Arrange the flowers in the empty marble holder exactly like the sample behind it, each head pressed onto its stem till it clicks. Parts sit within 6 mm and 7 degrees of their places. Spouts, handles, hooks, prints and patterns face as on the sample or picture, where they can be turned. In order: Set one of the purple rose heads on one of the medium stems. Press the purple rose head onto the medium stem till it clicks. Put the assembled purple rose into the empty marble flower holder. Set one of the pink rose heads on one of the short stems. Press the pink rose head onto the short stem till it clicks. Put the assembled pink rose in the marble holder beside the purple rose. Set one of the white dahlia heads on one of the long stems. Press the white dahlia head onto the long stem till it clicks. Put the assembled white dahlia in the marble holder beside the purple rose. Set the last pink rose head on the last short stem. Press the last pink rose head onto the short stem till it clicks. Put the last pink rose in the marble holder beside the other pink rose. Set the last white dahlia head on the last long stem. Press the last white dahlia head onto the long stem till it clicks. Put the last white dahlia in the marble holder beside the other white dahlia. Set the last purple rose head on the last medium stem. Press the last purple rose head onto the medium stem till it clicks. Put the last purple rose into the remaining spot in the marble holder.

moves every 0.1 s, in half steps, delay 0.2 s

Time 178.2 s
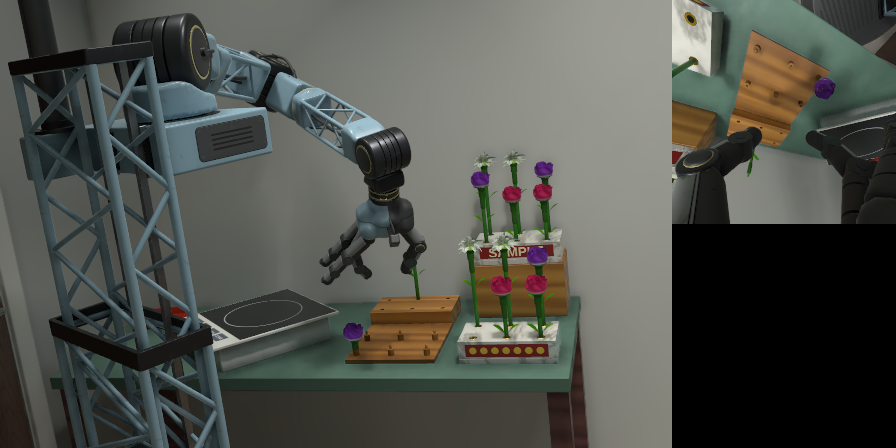C512 R515621681493591541401498488059t500458676i530624657m500540678r470622659e461523745

R459526490500478500500
R444536485
R432548482
R431554484
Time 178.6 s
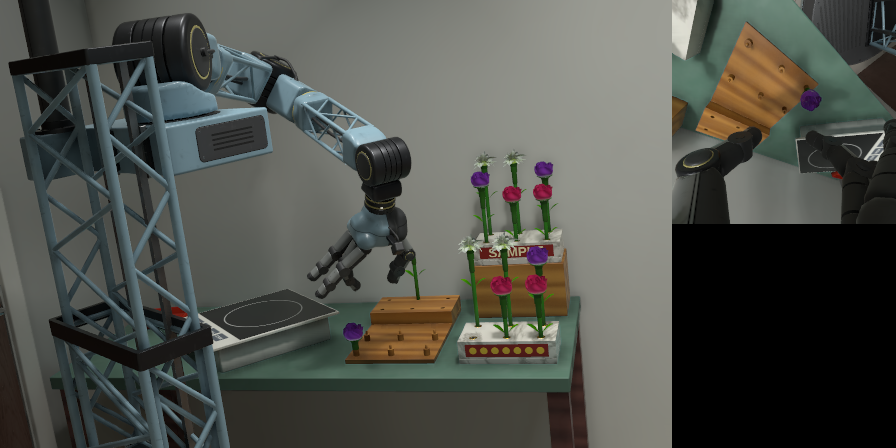C512 R507626678485591538405498468059t500458676i530624657m500540678r470622659e461523745

R448554486
R469548490e487534495
R489534496e491528495
R496520499e498516495
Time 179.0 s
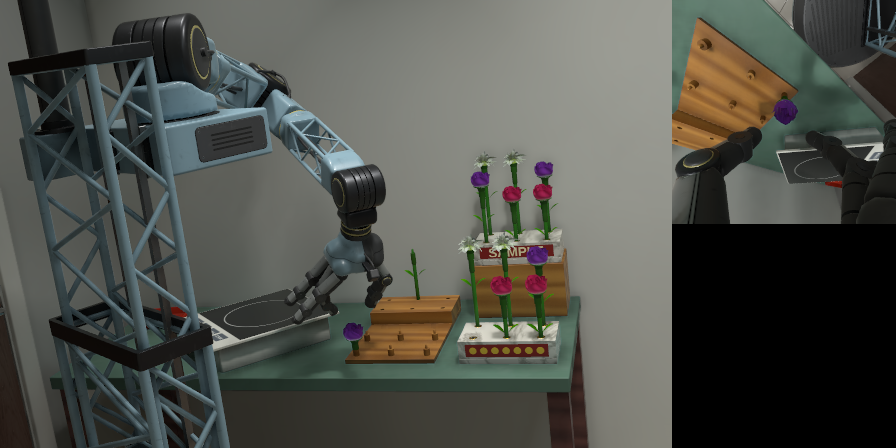C512 R495637676486591538405498469059t500458676i530624657m500540678r470622659e456530745

R500508500
hold
hold
hold
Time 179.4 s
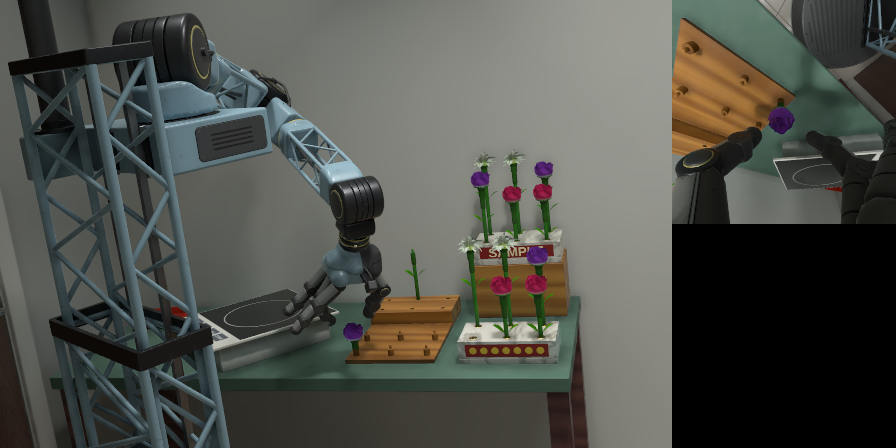C512 R494641675485591538405498469059t500458676i530624657m500540678r470622659e456534744

R501508503500498500500
R502518505
R502528505
R503532503
R500530500
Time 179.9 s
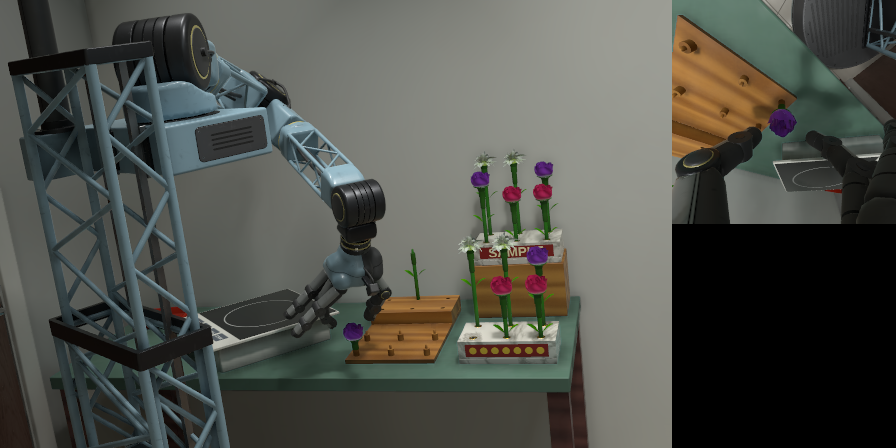C512 R495644676485591538405498468059t500458676i530624657m500540678r470622659e455535744

R500522500t500502500m500498500r500503497
R500514500t500505500m500495500
R500508500
Rt500505500m500495500r500503497
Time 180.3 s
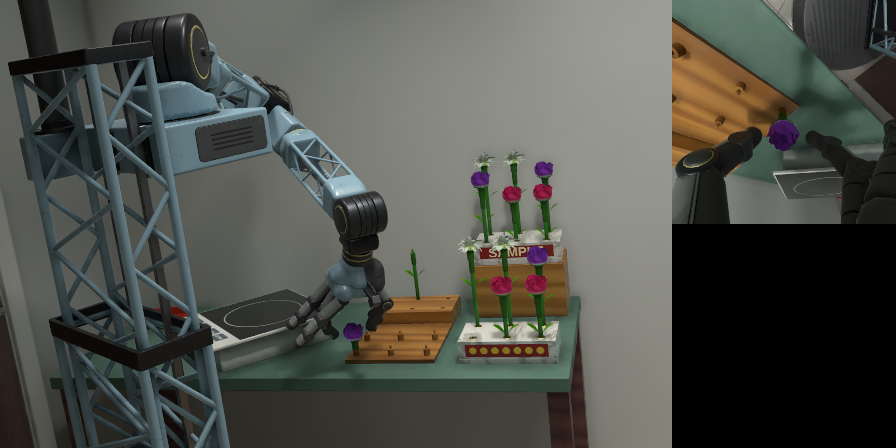C512 R495649676485591538405498468058t500458676i530624657m500539678r470622660e456537743

Rt500505500m500495500
Rt500505500m500495500
Rt500505500m500495500
Rt500505500m500495500
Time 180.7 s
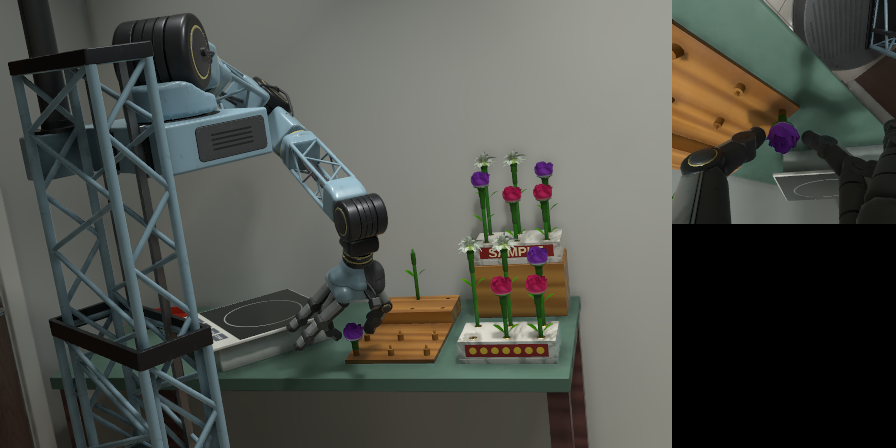C512 R495650676485591538405498468046t500464676i530624657m500533678r470621660e456538742

Rt500502499i500499501m500497499r500503497
Rt500503499i500495505m500494498r500499500
Ri500493506r500497502
Rt500505499i500493506m500493498r500497503
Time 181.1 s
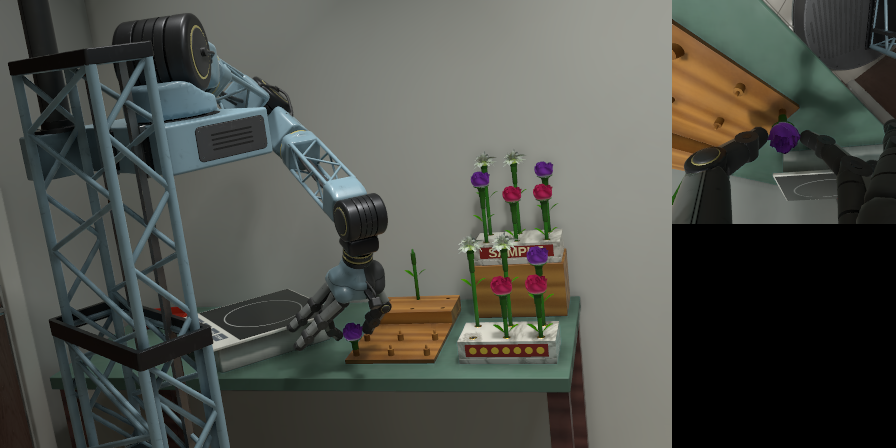C512 R495650676485591538405498468042t500466676i530624657m500532678r470620661e456538742

Ri500493506m500494499r500499501
Ri500493505
Rr500499501
R500498500
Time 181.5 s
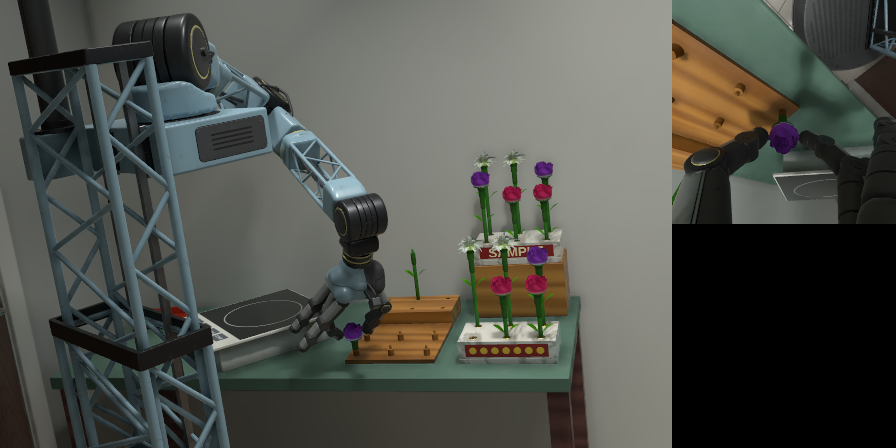C512 R495650676485591538405498468040t500467676i530616664m500530678r470615665e456538742

R500488500i500496502
R502474501i500496503
R511456515i500495503m500494499e489468513
R524442533e482450519
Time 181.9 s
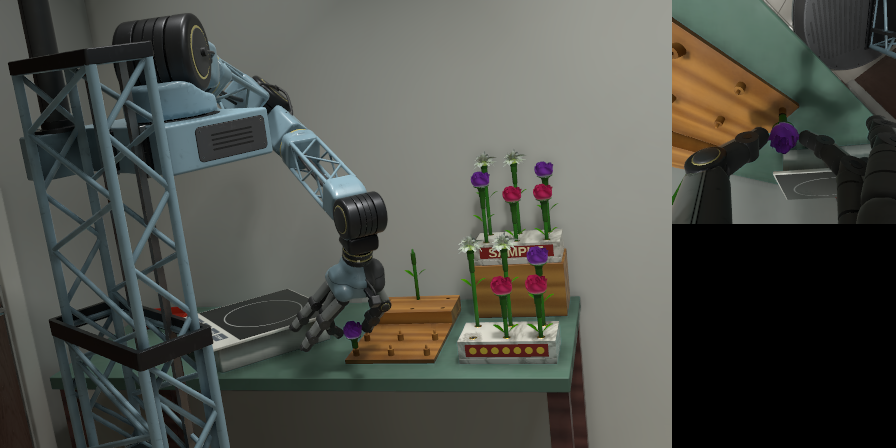C512 R495648676485591538405498468039t500468676i530610668m500530678r470614666e456537743

R536438555e479436520
R547440572
R554444581
R555448584e480430514
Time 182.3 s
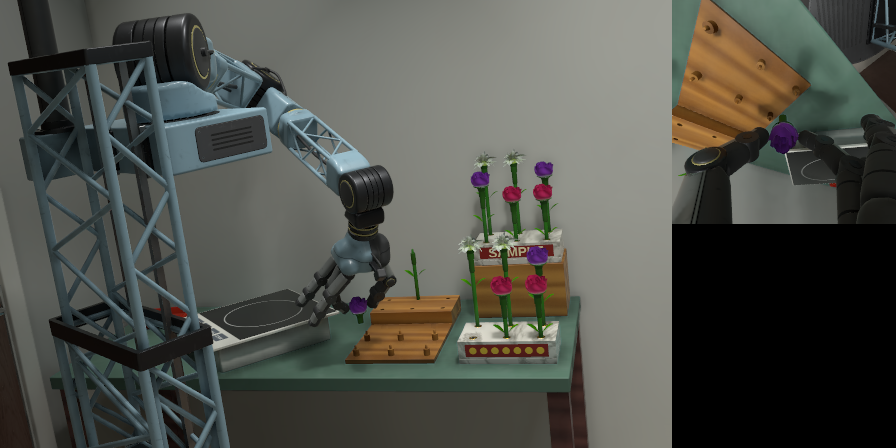C512 R500637685485591538405498468038t500468676i530606671m500529678r470614666e453528746

R555450584e476438512
R555452586e482440508
R556452586e487442506
R557452585
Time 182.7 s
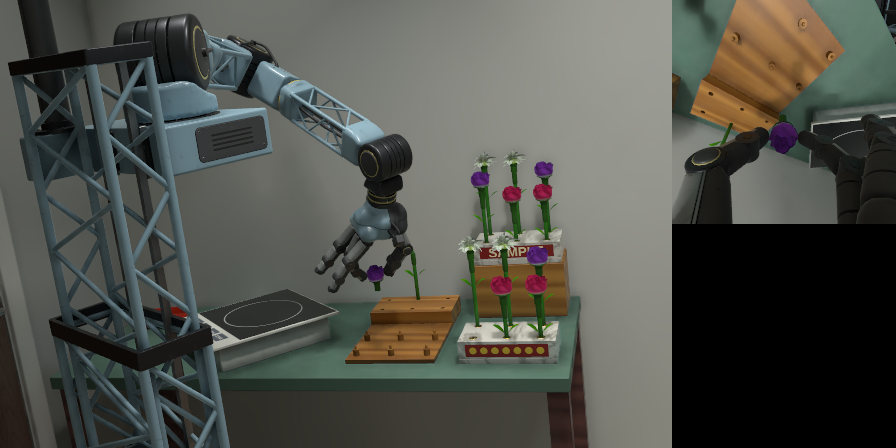C512 R512626702485591537405497468037t500468676i530606671m500529678r470614666e449513749

R557452585
R555454584e496460500
R554460581e496472500
R548470575e503480499
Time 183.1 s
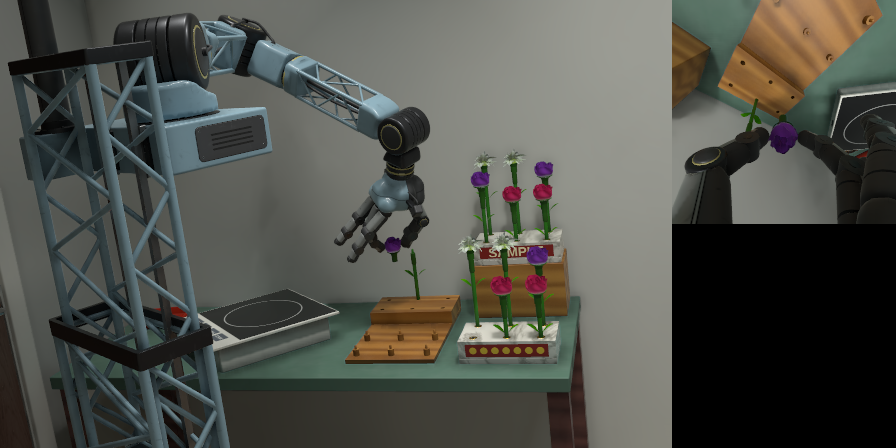C512 R523615720485591538405497468037t500468676i530606671m500529678r470614666e447501749

R538488558501500498500e503494499
R526504538e504500500
R512514518e504512500
R504512506e504508500
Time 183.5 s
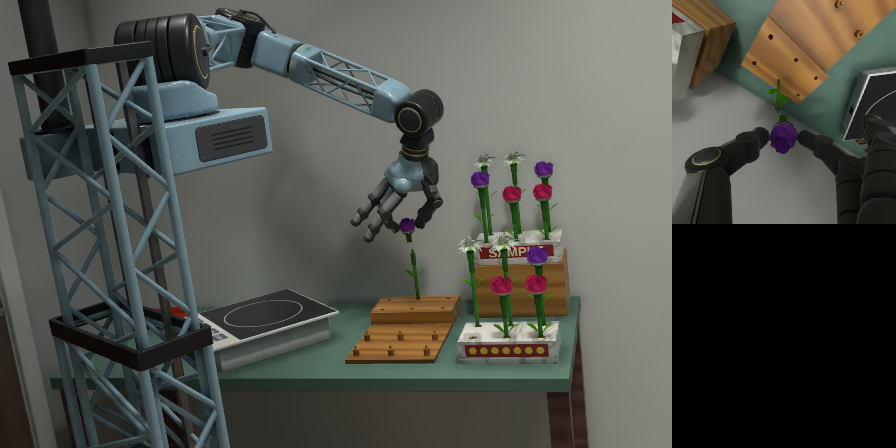C512 R533611734485592537405497468037t500468676i530606671m500529678r470614666e448497749

hold
R500502500
hold
hold
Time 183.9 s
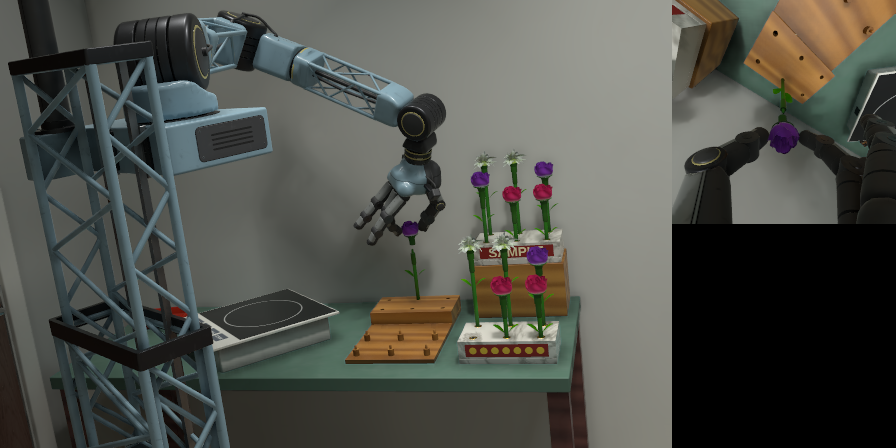C512 R534613736485591538405498468039t500468676i530606671m500530678r470614666e448499749

hold
R500502494
R500506489
R498508493
R499508502
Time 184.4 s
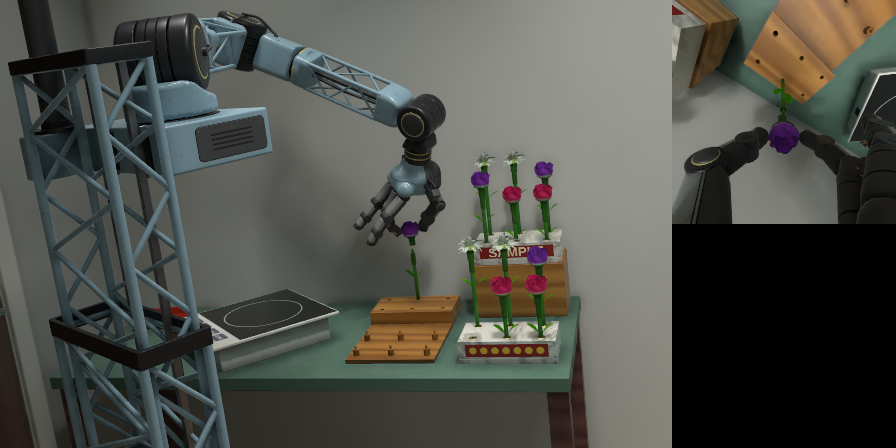C512 R533613735485591538405498468040t500467676i530606671m500531678r470614666e448499749

R498508506
R498508506
R499506504
R499506504
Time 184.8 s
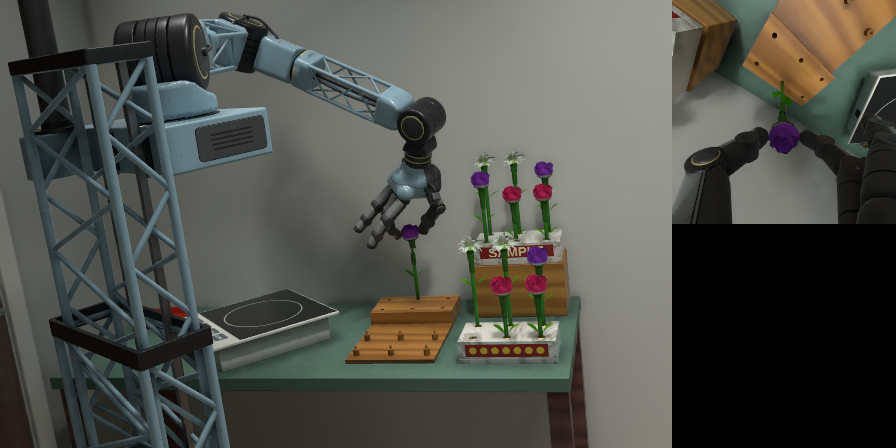C512 R533615735485591538405498468041t500467676i530606671m500531678r470614666e449500749

R500506500
R501506498
R501504496
hold
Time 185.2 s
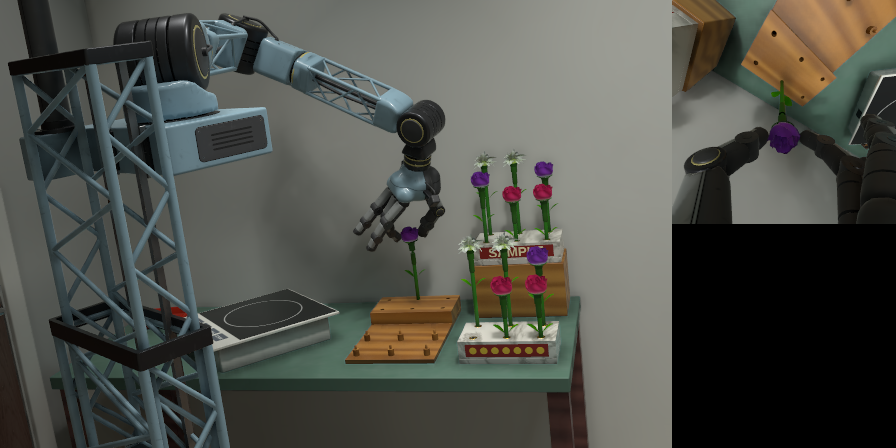C512 R533616736485591538405498468041t500467676i530606671m500531678r470614666e449500749

R501502498
hold
hold
hold
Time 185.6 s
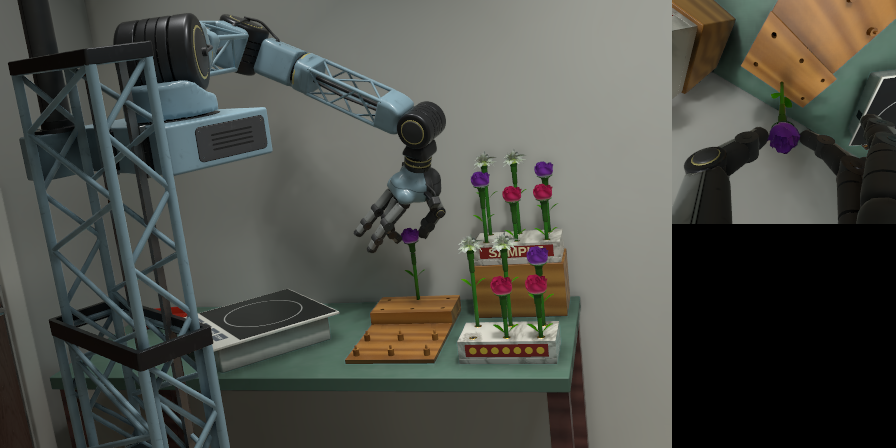C512 R533617735485591538405498468041t500467676i530606671m500531678r470614666e449501749

Rt500502500m500496499
Rt500499500m500499500
Rm500501500
hold
Rt500499500m500501500
Rm500501500
Rt500495500i500501499m500505500r500501499
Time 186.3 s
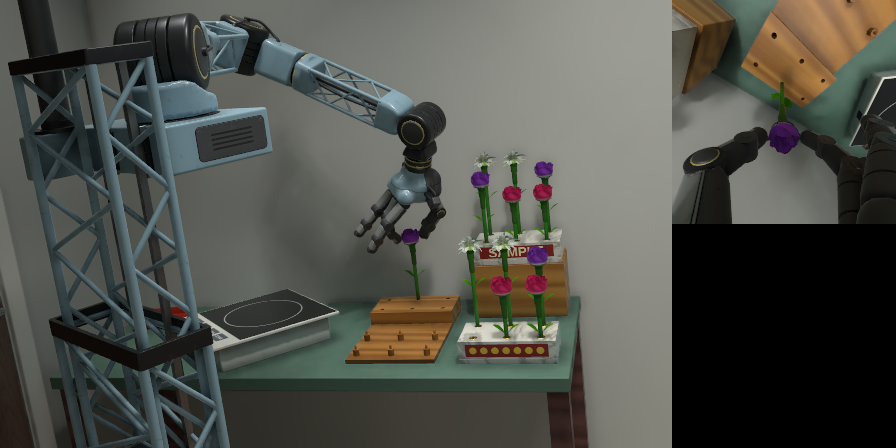C512 R533617735485591538405498468044t500466676i530606671m500533678r470614666e449501749

Ri500510494m500504500r500505496
Ri500514490r500508493
Rt500498500i500514490r500508493
Ri500510492r500506495
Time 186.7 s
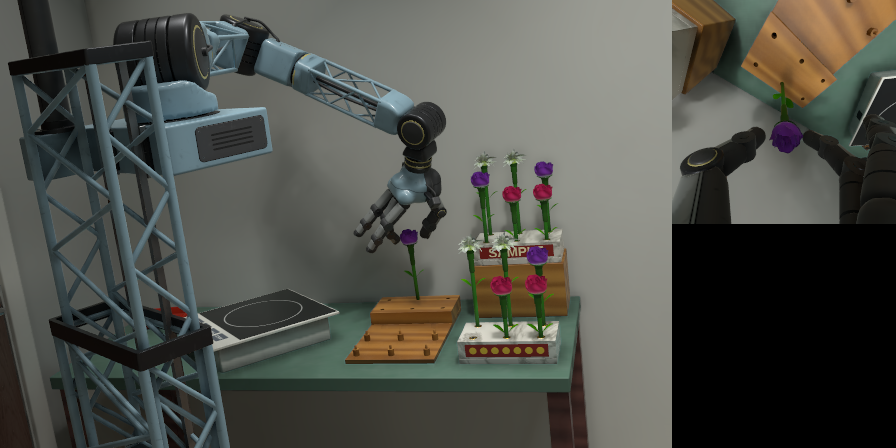C512 R533617735485591538405498468051t500462676i530611668m500536679r470616664e449501749

hold
R500494500i500503497r500502498
R500486500i500501499
R500476500t500504500i500501499m500496500
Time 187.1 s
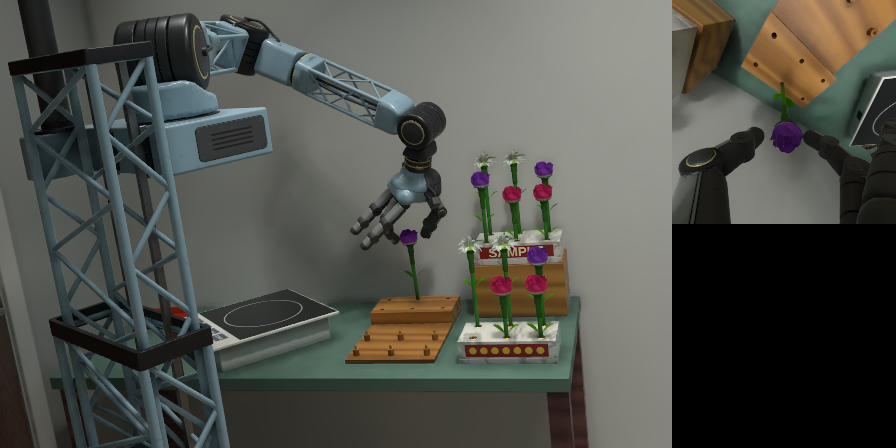C512 R533617735485591538405498468052t500461676i530624658m500537679r470624658e449501749

R500468500t500507500m500492500
R500468500t500510500m500489500
R500478500t500512500m500488500e496488500
R502488501t500512500m500488500e496500500
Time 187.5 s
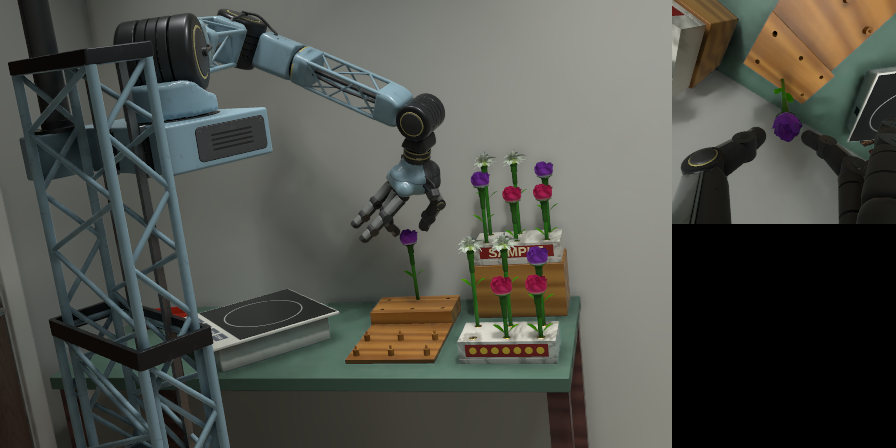C512 R533612735485591538405498468044t500465676i530622659m500532679r470620661e448498749

R501494503499500502500t500512500m500488500
Rt500511500m500494500
R500498500501500503500t500505500m500494499
Rt500505500m500496499
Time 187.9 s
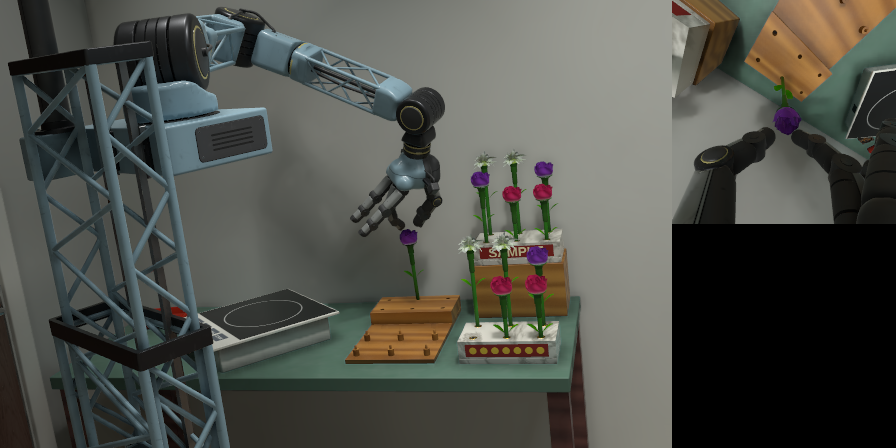C512 R533609736485591537405497468017t500478676i530623659m500519679r470620661e448496749

R500500500499500502500t500504498i500501499m500491497r500504497
R500500500t500502500i500502498m500499500r500505496
Rt500503499m500496499r500504496
Rt500507498i500499501m500492497r500499501
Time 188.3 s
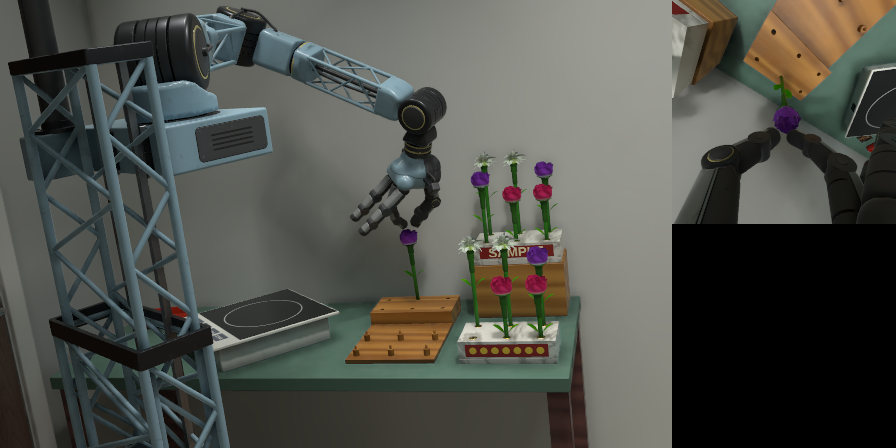C512 R533609736484591537405496468005t500484675i530622659m500512677r470621660e449496749

R496500499t500500501i500504497m500501501r500502498
R488502498t500499501r500504496
R486504497i500503497m500505502r500504496
R492504499
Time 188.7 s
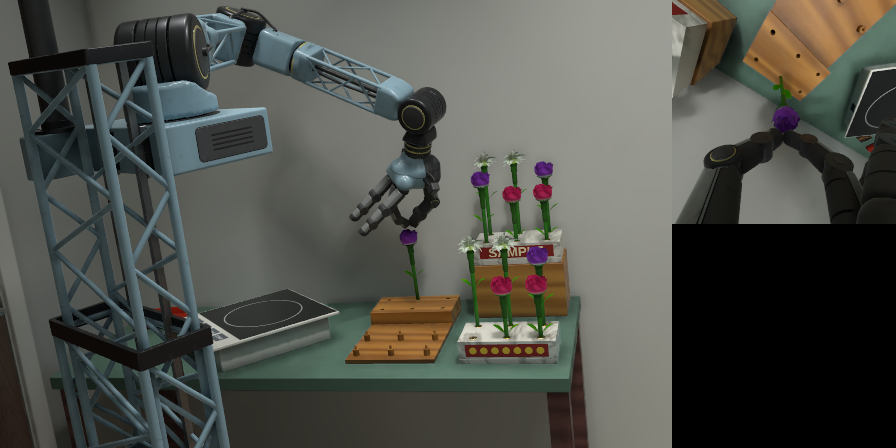C512 R533609735484591537405496468000t500486675i530622659m500509677r470622660e448496749

R498506499i500502498r500504496
R500510500t500499500r500503497
R500512500
R500512500
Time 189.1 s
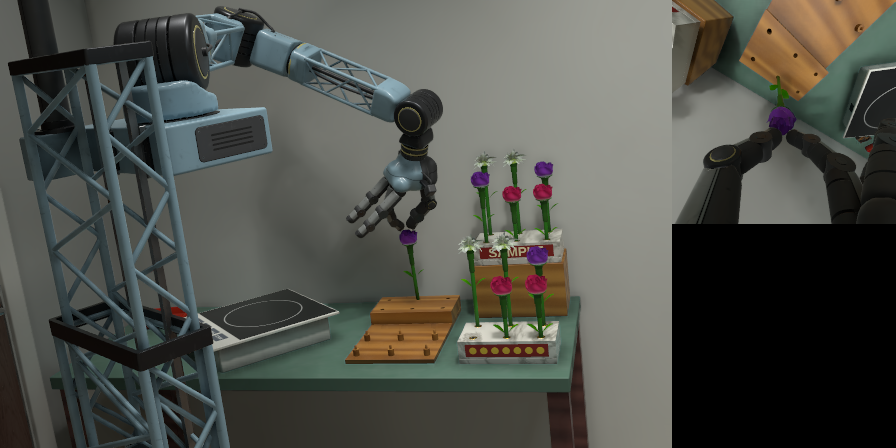C512 R531610735484591537405496468004t500485676i530622659m500513678r470621660e447496749

R500514500t500497501
R500518500t500496502r500503497
R498522499t500494503
R498524499
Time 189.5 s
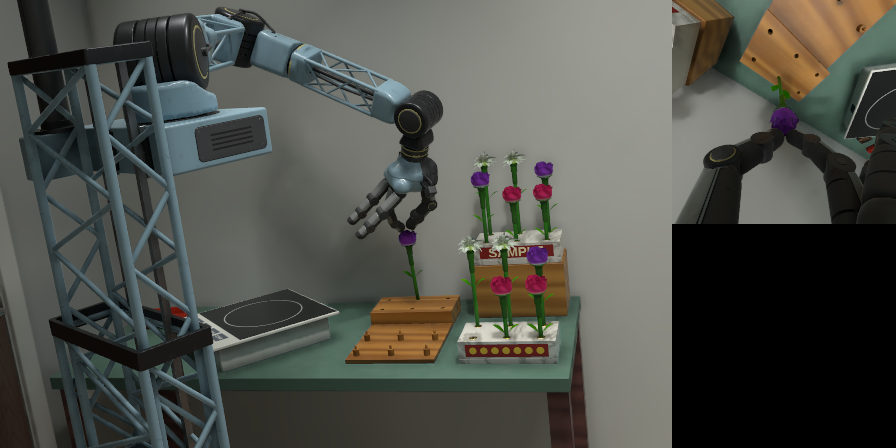C512 R532611735484591538405497468002t500488674i530623659m500513678r470620661e447496749

R497528501t500492504r500503497
R497530501
R497532501t500491505r500503497
Rt500495502i500501499m500497499r500506495
Rt500499501i500499501m500493498r500503497
Ri500496503r500501499
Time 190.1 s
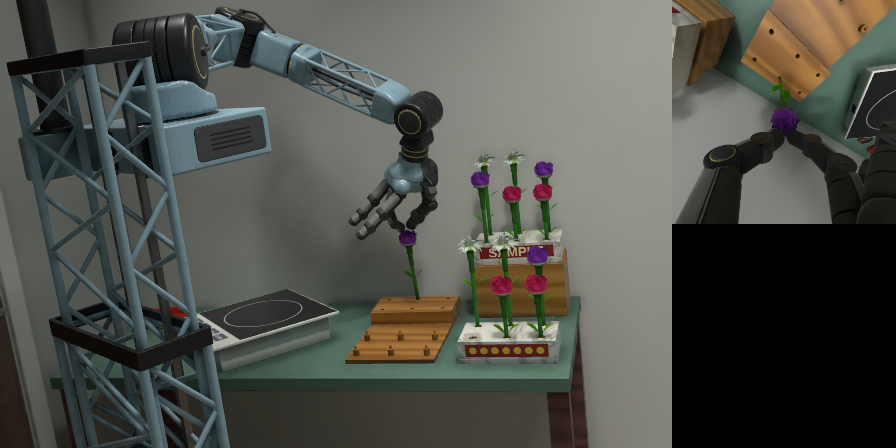C512 R532611735485591538405498468002t500488673i530623659m500514678r470618663e448497749

Rt500500501i500496504r500497502
Rr500494504
Ri500496503r500494504
R497528501r500496503
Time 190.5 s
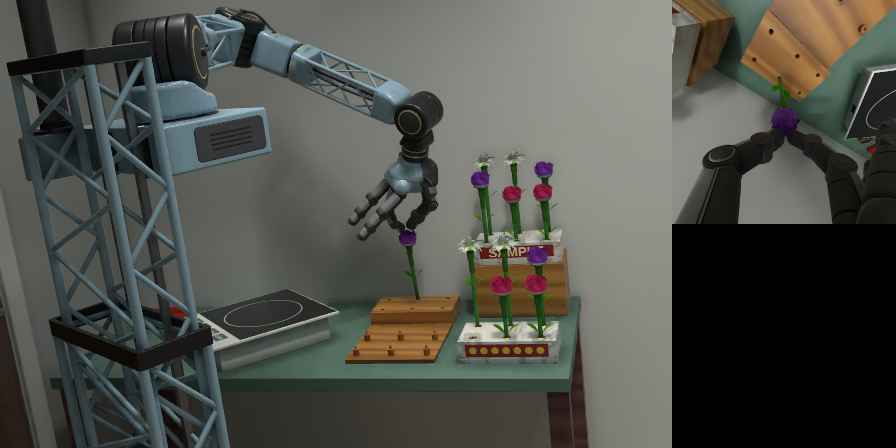C512 R532611735484591538405497468002t500488673i530619662m500514677r470620661e448497749

R497522501
R497514501t500497502i500499500m500496499r500501500
R497508501t500486503i500504497m500508500r500505497
R497500501t500478503i500508493m500522501r500509493e493504502
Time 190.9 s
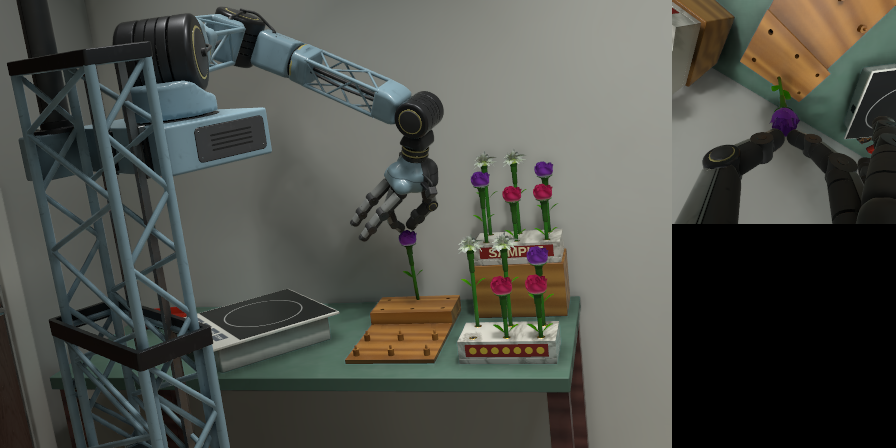C512 R532611735484591538405497468002t500488673i530615664m500514677r470614665e448497749

R497492501t500471503i500509493m500527501r500509493
R500492500498508499500t500473502i500506495
R502494501496522494500t500481500
R500498500492532488500t500492500
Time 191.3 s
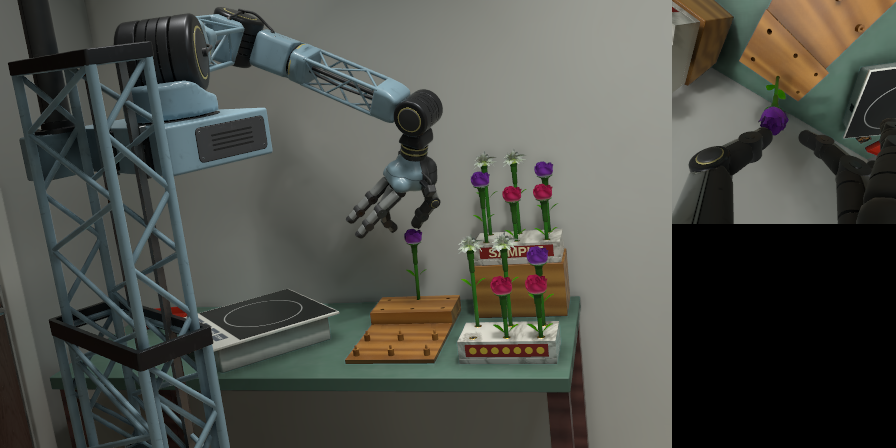C512 R531610735484591537405496469043t500468676i530623658m500534678r470623658e447496749

R497500501490536487500t500498500
R497500501489536489500t500501500r500502498e434496504
R499500502489536489500
R499500502489536489500t500501500
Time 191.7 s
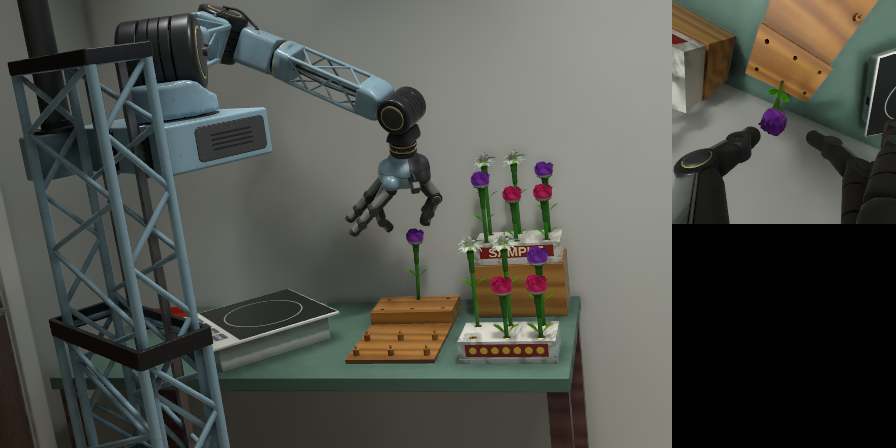C512 R531610735499594535400502491061t500456676i530625657m500541678r470623658e438493750

R497500503488536491500
R497500501490528492500
R500500500493514495500
hold
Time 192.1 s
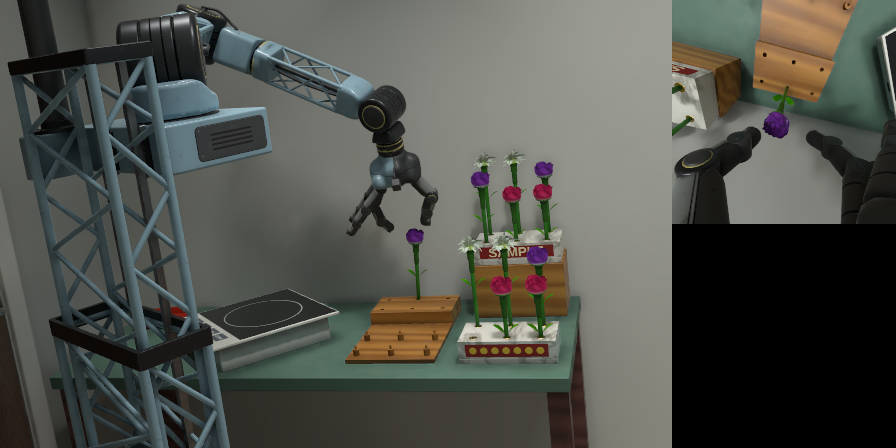C512 R531609736512596526402508516061t500457676i530625657m500541678r470623659e426492750

hold
hold
R506502502
R514506503
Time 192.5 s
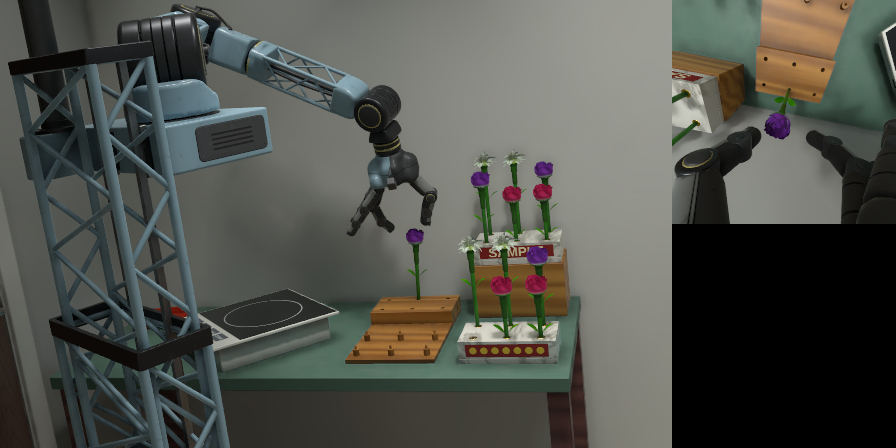C512 R532609736514596524402510520061t500457676i530625657m500541678r470623659e423492750

R516512504502500501500
R511518504
R504524501e501524503
R501528498
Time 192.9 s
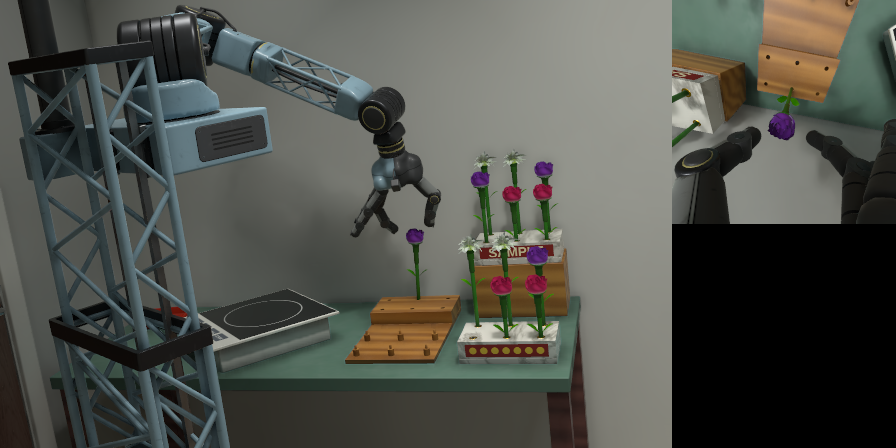C512 R534611736514596524402509520061t500457676i530625657m500541678r470623659e425492750

R501526498
R503520499t500502500m500498500r500502498
R500514500t500505500m500495500
R498508499
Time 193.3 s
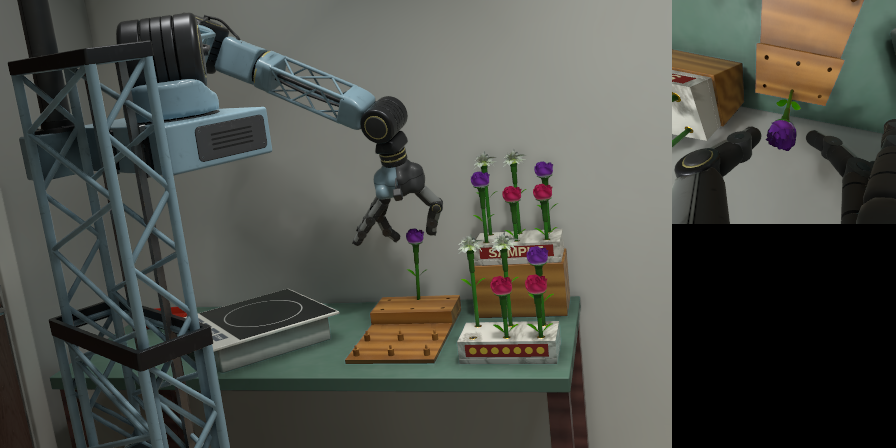C512 R534616736514596524402509520060t500457676i530625657m500541678r470623659e427497750

Rt500505500m500495500
Rt500505500m500495500
R500500500t500505500m500494500
Rt500505500m500494500
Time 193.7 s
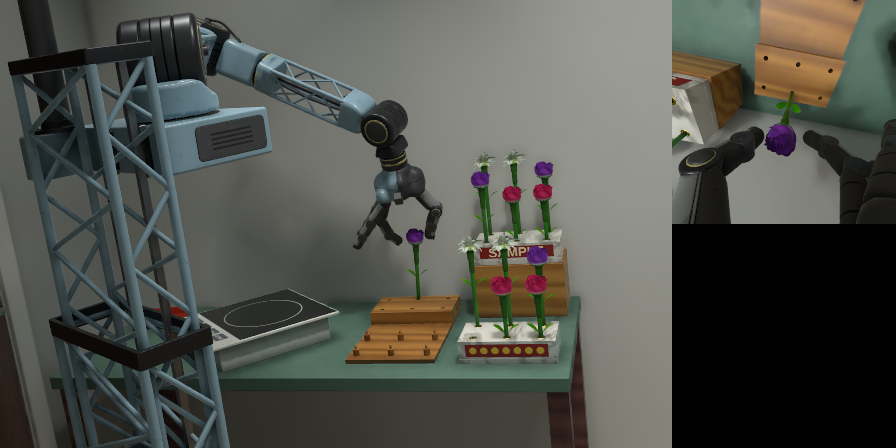C512 R534618736514596524402510520051t500461676i530625657m500536678r470622659e427498750

Rt500505500m500494500
Rt500505500m500494500
Rt500505500m500494500
Rt500501500m500499500
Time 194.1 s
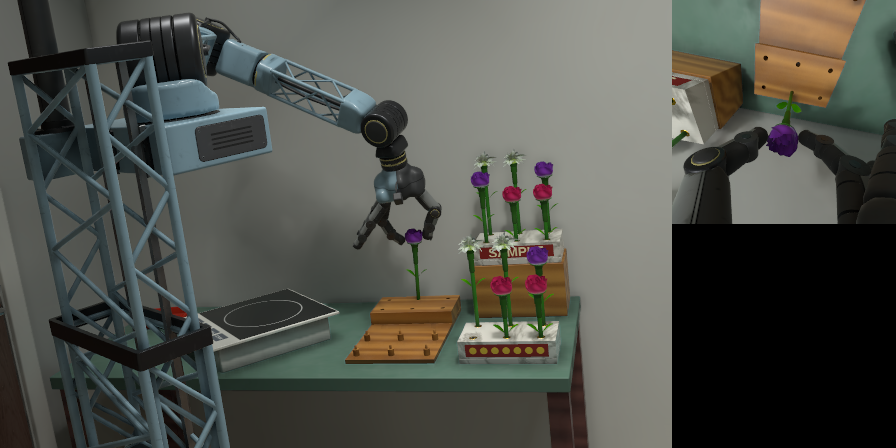C512 R534618736514596524402510520039t500467676i530625657m500529678r470622659e427498750

Rt500503499i500498502m500495498r500501499
Rt500504498i500493506m500493497r500497502
Rt500505498m500491497r500495504
Rt500505499i500492506m500492498r500495504
Ri500492506r500497502
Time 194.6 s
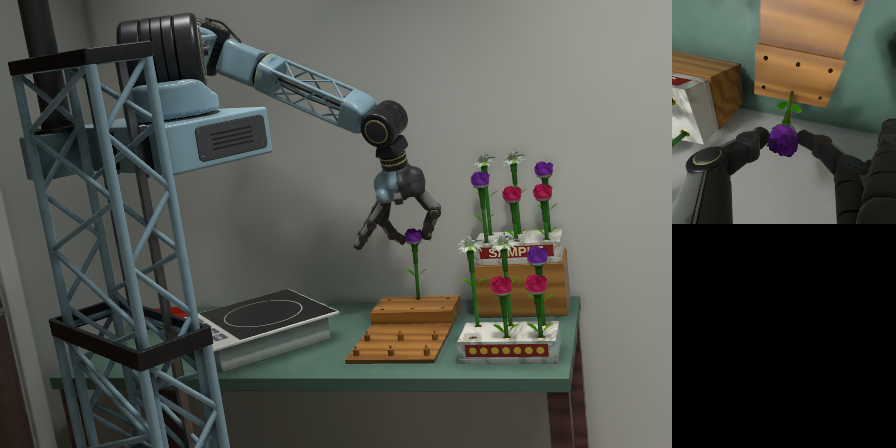C512 R534618736514596524402509520035t500469676i530621660m500527678r470618663e427498750

Rt500505499i500492506r500499501
R493498495502500494500i500492505r500499500
R488494493504500491500i500493505
R488486493i500495503r500501499
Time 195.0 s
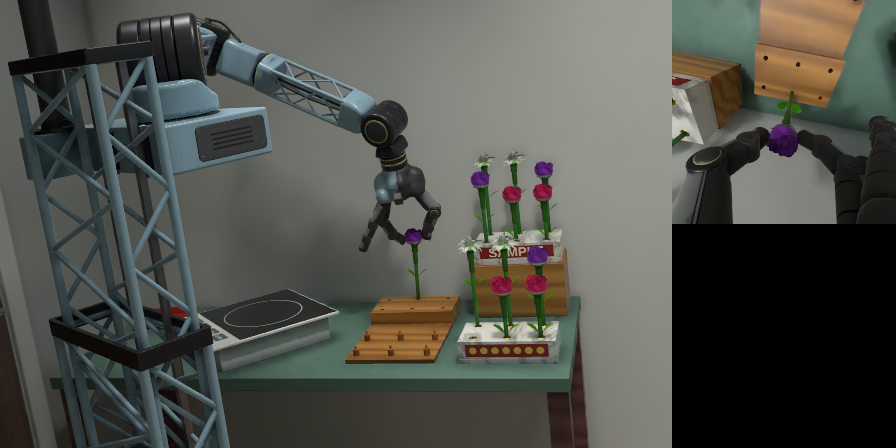C512 R534618736515596525402510520035t500469676i530612667m500527678r470611668e427498750

R495474496i500495503
R503458499i500497501r500504497e494472498
R503448493i500497501e490466498
R500446472i500497501e499470497
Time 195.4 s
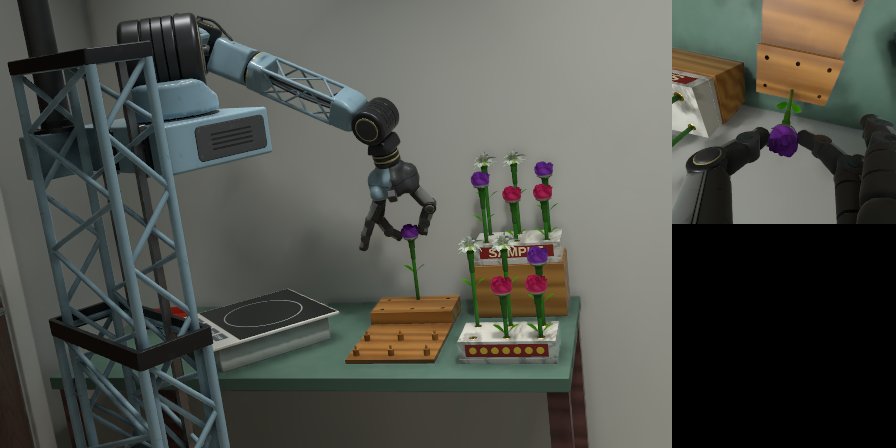C512 R532614735518595526403513520035t500469676i530605672m500527678r470607671e423497750

R500454444i500497502
R502466417
R504474401502500501500
R505482394e552504503
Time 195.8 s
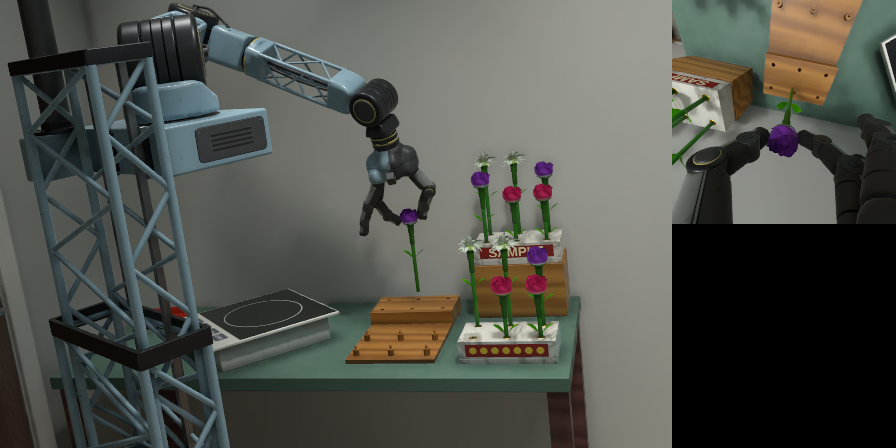C512 R532604728518595526403513520035t500469676i530601673m500527678r470606671e422491750

R505488393e557516503
R509490394e569520499
R517490395e586518495
R525488396e593518493
